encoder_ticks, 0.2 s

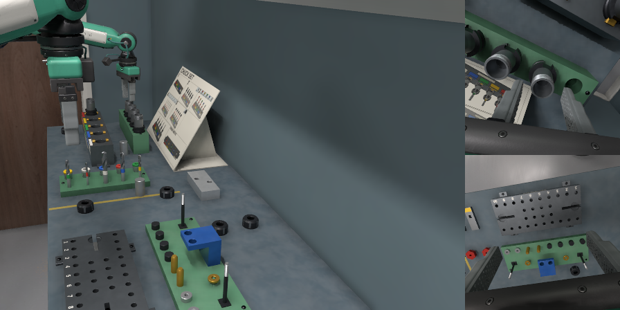R joints 127 77 -109 115 -76 102 -141, 461 -425 333, 0 0 -100, 0 100 0, 110. L joints 96 47 -108 63 -80 80 -151, 717 453 152, -1 -1 -100, -25 97 0, 50. Torso joints 701. Base. Camera 435 -1146 568, 39 84 -38, 91 -40 6
3490,2922,811,3361,1189,3205,441,110,3139,2582,822,2767,1141,2958,332,50,701,0,0,2048

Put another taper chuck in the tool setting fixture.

3490,2923,811,3362,1189,3205,441,110,3112,2581,823,2763,1134,2930,318,50,702,0,0,2048
